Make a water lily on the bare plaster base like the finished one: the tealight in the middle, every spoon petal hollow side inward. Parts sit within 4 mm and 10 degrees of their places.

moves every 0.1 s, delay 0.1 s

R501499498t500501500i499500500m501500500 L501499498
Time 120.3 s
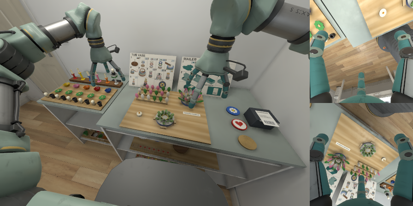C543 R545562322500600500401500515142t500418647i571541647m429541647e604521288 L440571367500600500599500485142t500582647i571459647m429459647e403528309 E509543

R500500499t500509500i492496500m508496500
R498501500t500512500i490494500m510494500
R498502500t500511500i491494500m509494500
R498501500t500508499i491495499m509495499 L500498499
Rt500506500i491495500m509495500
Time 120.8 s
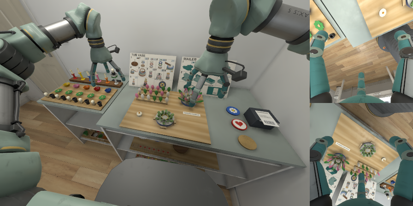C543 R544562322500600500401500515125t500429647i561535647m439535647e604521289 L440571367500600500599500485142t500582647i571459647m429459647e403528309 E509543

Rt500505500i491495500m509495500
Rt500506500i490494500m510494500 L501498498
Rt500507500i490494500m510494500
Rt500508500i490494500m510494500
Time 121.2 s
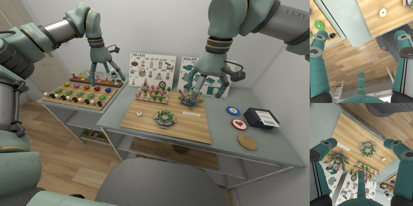C543 R544562322500600500401500515105t500436647i551530647m449530647e604521289 L440571367500600500599500485142t500582647i571459647m429459647e403528309 E509543

Rt500508500i490494500m510494500
R501499498t500508500i490494500m510494500
R501498497t500508500i490494500m510494500
Rt500508500i489494500m511494500
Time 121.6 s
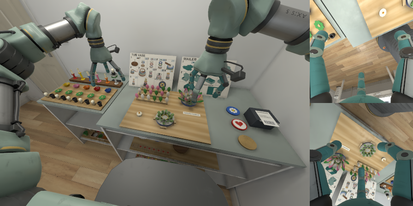C543 R544562322500600500401500515080t500446647i539523647m461523647e604521289 L440571367500600500599500485142t500582647i571459647m429459647e403528309 E509543

Rt500511500i489494500m511494500
Rt500512500i489494500m511494500
Rt500512500i489494500m511494500
Rt500512500i489493500m511493500
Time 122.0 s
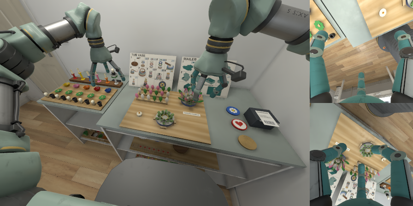C543 R544562322500600500401500515054t500458647i527516647m473516647e604521289 L440571367500600500599500485142t500582647i571459647m429459647e403528309 E509543

Rt500512500i495497500m505497500
R501498499t500512500i495497500m505497500 L501497499
R501492499t500513500i496498500m504498500e500494501 L501492499e503494502
R501484499t500503498i493496497m507496497e500486501 L501483498e503486502
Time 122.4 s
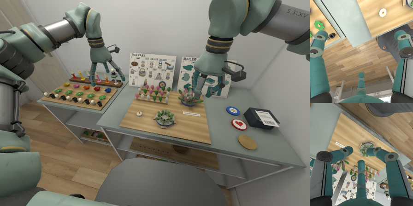C543 R544562322500600500401500515031t500473647i518511647m482511647e604521289 L440571367500600500599500485142t500582647i571459647m429459647e403528309 E509543

R501475498t500501500i498499500m502499500e499478501 L501475498e503477502
R501473498t500503499i497498498m503498498e500475501 L501473498e503475502
R501477498t500512496i489494494m511494494e500479501 L501477498e503479503
Rt500519492i479488487m521488487
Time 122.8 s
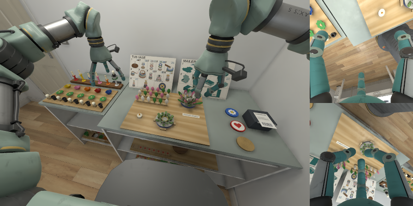C543 R544562322500600500401500515020t500478646i514508646m486508646e604521289 L440571367500600500599500485142t500582647i571459647m429459647e403527309 E509543

Rt500499500i500500501m500500501
Rt500501501i498499500m502499500 L500498499
Rt500493505i509507505m491507505
Rt500497503
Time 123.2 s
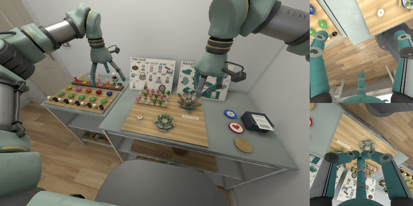C543 R544563322500600500401500515005t500486644i508504643m492504643e604521289 L441571367500600500599500485142t500582647i571459647m429459647e403528309 E509543

hold
hold
B502502504
B507507514
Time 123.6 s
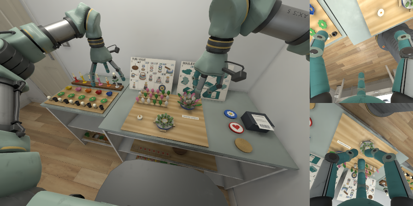C543 R544562322500600500401500515018t500483647i514509646m486509646e604521289 L440571367500600500599500485142t500582647i571459647m429459647e403528309 E509543

B515514529
B522522543
B529529555
B534534565
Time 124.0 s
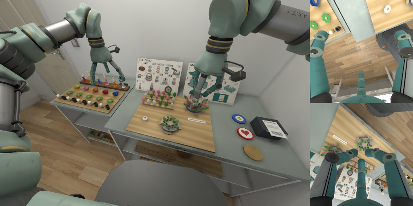C543 R544562323499600500401499515018t500483647i515509647m485509647e602521291 L440570368500600500599501485142t500582647i571459647m429459647e401528311 E509543

B537538573
B538540578
B538541579
R499497495 B538540577
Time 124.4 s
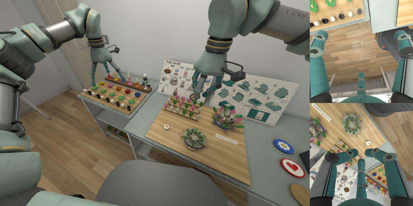C543 R544563322500600500401500515018t500483647i515509647m485509647e603521288 L440571367500600499599500485142t500582647i571459647m429459647e402528308 E509543

B536537572
B532533564
B527527554
B521521541
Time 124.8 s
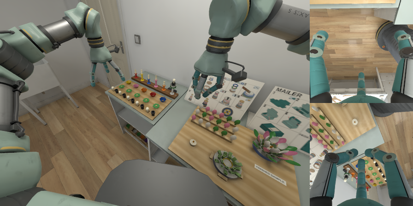C543 R544562321500600500401500515018t500483647i515509647m485509647e605521288 L440571366500600500599499485142t500582647i571459647m429459647e403528308 E509543

B514514527
B506506513
hold
hold
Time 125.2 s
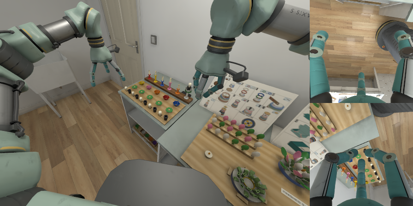C543 R545562321501600500401501515018t500483647i515509647m485509647e606521287 L441571366501600500599499485142t500582647i571459647m429459647e404528307 E509543

hold
hold
hold
hold
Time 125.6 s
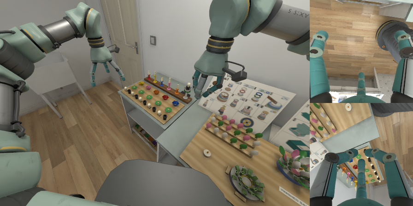C543 R544562322500600500401500515018t500483647i515509647m485509647e603521289 L440571367500600500599500485142t500582647i571459647m429459647e402528310 E509543

hold
hold
hold
hold
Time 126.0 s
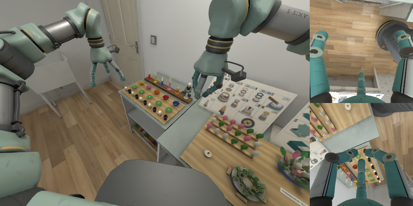C543 R544562322500600500401500515018t500483647i515509647m485509647e604521288 L440571367500600500599500485142t500582647i571459647m429459647e403528309 E509543

hold
hold
E494500
E474501
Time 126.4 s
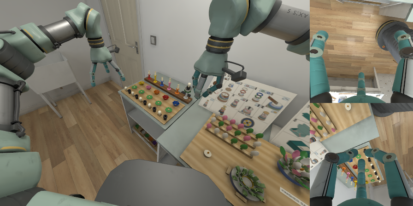C543 R544562322500600500401500515018t500483647i515509647m485509647e604521289 L440571367500600500599500485142t500582647i571459647m429459647e403528309 E509543

E443502
E408503
E378503
E359504
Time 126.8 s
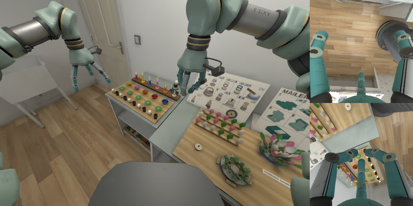C544 R526562328500600500400500498018t500483647i515509647m485509647e591521306 L416571354500600500600500502142t500582647i571459647m429459647e389528290 E499543

E353504
E362504
E384503
E418502
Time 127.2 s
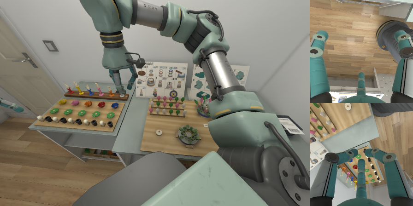C544 R465562324500600500418500443018t500483647i515509647m485509647e531520341 L359571285500600500582500557142t500582647i571459647m429459647e372527217 E466544

hold
hold
hold
hold
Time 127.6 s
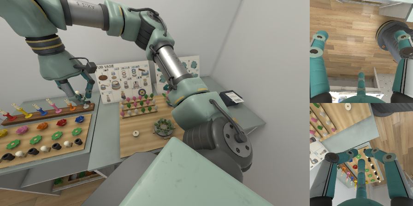C545 R439562310500600500437500422018t500483647i515509647m485509647e498520345 L348570243500600500563500577142t500582647i571459647m429459647e379527181 E450544

hold
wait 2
R507506502500498500500
R512514504500495500500
R519527508500489500500
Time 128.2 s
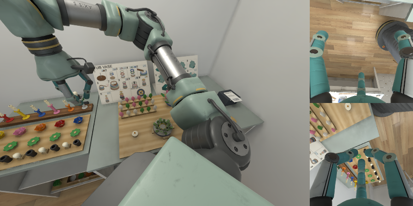C545 R439562310500600500438500422018t500483647i515509647m485509647e497520345 L348570242500600500563500578142t500582647i571459647m429459647e379527181 E449545

R523538510500483500500
R529552513500478500500
R534564514500475500500
R537573516500475500500
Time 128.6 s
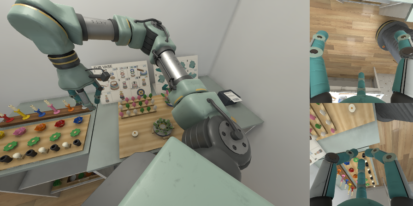C545 R445573313500600500450500413018t500483647i515509647m485509647e503528350 L348570242500600500563500578142t500582647i571459647m429459647e379527181 E449545

R539577516500475500500
R540579516500476500500
R539580515499475500500
R538578515499475500500
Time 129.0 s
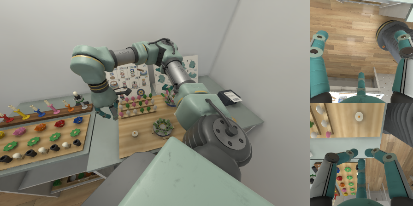C545 R456597318500600500476500403018t500483647i515509647m485509647e514543357 L348570242500600500563500578142t500582647i571459647m429459647e379527180 E449545

R535575514500475500500
R530565512500477500500
R525555509500480501500
R517542506500486501500
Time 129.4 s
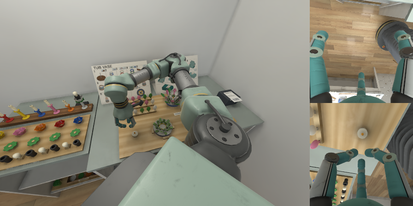C545 R467622323500600500504500400018t500483647i515509647m485509647e527557360 L347570242500600500563500578142t500582647i571459647m429459647e379527180 E449545

R511530504
R506518502
hold
hold
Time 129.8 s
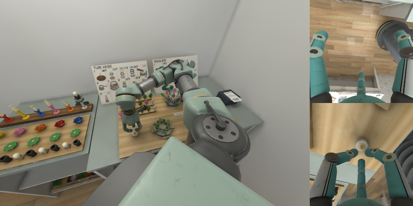C545 R472634325500600499516500401018t500483647i515509647m485509647e532563360 L347570242500600500563500578142t500582647i571459647m429459647e379527180 E449545

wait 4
R500498499
hold
hold
R499508498
R498517497501499499500
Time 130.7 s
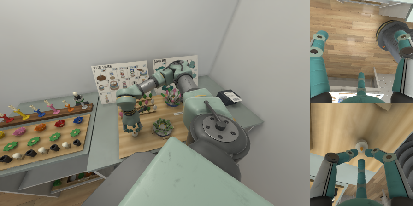C545 R472634325500600500516500401018t500483647i515509647m485509647e532563360 L347570242500600500563500578142t500582647i571459647m429459647e379527181 E449545

R499523496
R500523498t500505500i497498500m503498500
R501517498500500500500t500506500i496497500m504497500
R501512499i496497500m504497500
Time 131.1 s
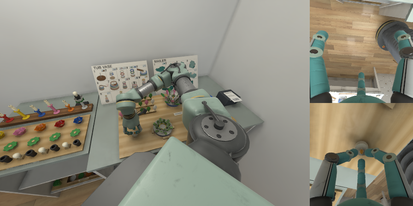C545 R471640324501600500517500401018t500484647i515509647m485509647e530567359 L347570242500600500563500578142t500582647i571459647m429459647e379527181 E449545

R501506499t500506500i495497500m505497500
Rt500506500i495498500m505498500
Rt500506500i495497500m505498500
Rt500503498i496498498m503498498
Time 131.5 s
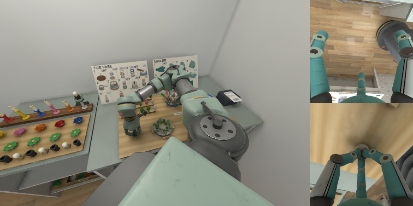C545 R471644324500600500517500401006t500490647i510506647m490506647e530569359 L347570242500600500563500578142t500582647i571459647m429459647e379527180 E449545

Rt500507495i490494493m510494493
R501499500t500512492i484490489m515490489
R501492500t500513492i483490488m517490488
R502484500m516491489e499489501
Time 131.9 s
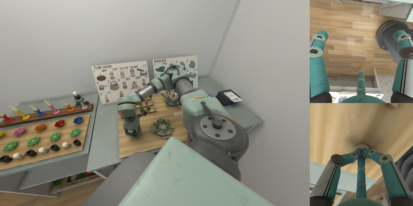C545 R471644324500600500517500401003t500492646i509505647m491505646e530569359 L347570242500600500563500578142t500582647i571459647m429459647e379527181 E449545

R508475501500496500500t500508496i489493493m511494494e506482502
R517471504500492500500
R532471508500485500500
R547475512500480500500
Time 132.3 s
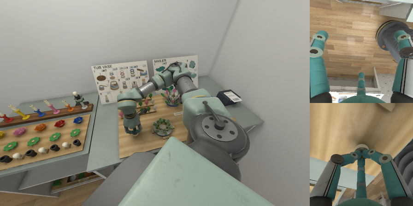C545 R473638325500600500520500402003t500492646i509505646m491505646e532564360 L347570242500600500563500578142t500582647i571459647m429459647e379527180 E449545

R562479516500475500500
R572483519500474500500
R574488519500474500500
R570493518500475500500
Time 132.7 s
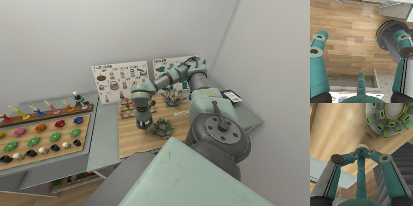C545 R490631330500600500543500410003t500492646i509505646m491505646e553558358 L347570242500600500563500578142t500582647i571459647m429459647e379527180 E449545

R558497514500477500500
R546501512500480500500
R531505507500486500500
R520508504500491499500
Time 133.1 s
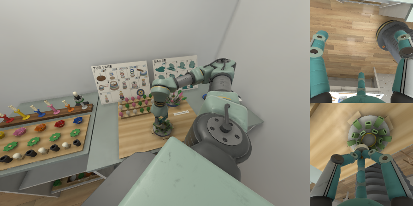C545 R509630335499600500564500424003t500492646i509505646m491505646e578557349 L347570242500600500563500578142t500582647i571459647m429459647e378527181 E449545

R510506502
hold
R501500500
hold
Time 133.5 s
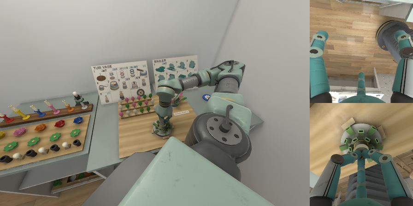C545 R515632337500600500570500429003t500492646i509505646m491505646e583558345 L347570242500600500563500578142t500582647i571459647m429459647e378527181 E449545

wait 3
R500499498
hold
hold
R500499499i488494493m512495493
hold
hold
R500500499
R499501500499500500500
R499503500
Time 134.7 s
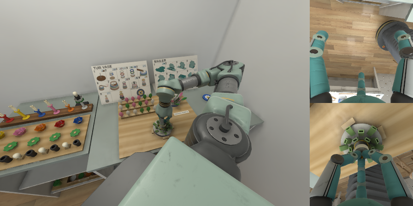C545 R514632337500600500570500429003t500492646i509505646m491505646e583558346 L347570242500600500563500578142t500582647i571459647m429459647e378527181 E449545

R499505500
R500506499499500500500
R501506499
R501505499
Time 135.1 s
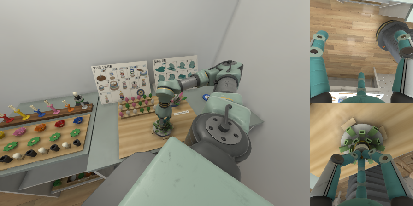C545 R514634337500600499570499429003t500492646i509505646m491505646e582558346 L347570242500600500563500578142t500582647i571459647m429459647e378527181 E449545

R501505499
R500505499
R500506499
R500506499
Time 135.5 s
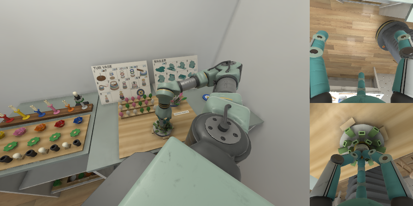C545 R514636337500600498570499429003t500492646i509505646m491505646e581559346 L347570242500600500563500578142t500582647i571459647m429459647e378527181 E449545

R501506499
R501504499
hold
R500500499
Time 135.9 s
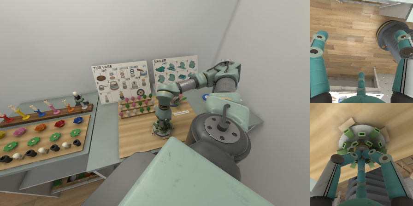C545 R514638337500600498570499429003t500492646i509505646m491505646e581559347 L347570242500600500563500578142t500582647i571459647m429459647e378527181 E449545

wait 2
Rt500506497i491495495m509496495
R500498499t500502499i497498498m503498498
Rt500499500i501500500m499500500
R501497499t500498500i502501500m498501500
R501492499t500497500i503501500m497502500
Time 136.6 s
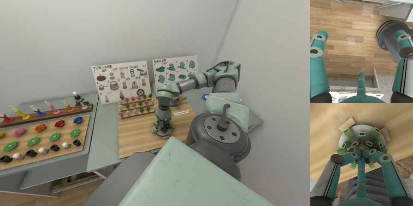C545 R514638337500600498570499429006t500491647i510506647m490506647e581559347 L347570242500600500563500578142t500582647i571459647m429459647e378527181 E449545

R501487500t500496500i503502500m497502500
R500481502500501501500t500493500i504503500m495503500
R498478506500503502500i503502500m497502500
R496479514500508505500
